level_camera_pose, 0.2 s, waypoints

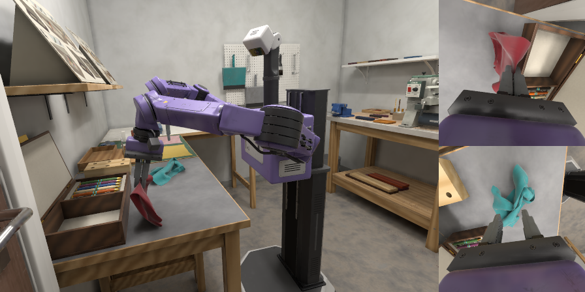R -254 216 993, 0 100 0, 97 0 25, 42. L -234 257 615, -23 97 -8, -92 -25 -29, 7. Base. Camera 376, -1 26 97, 100 5 0
R436554498500600500597500525042 L442564404477597492408475471007 B500500500

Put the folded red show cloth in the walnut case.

R433558500500600500600500491042 L427567400463592488412461472006
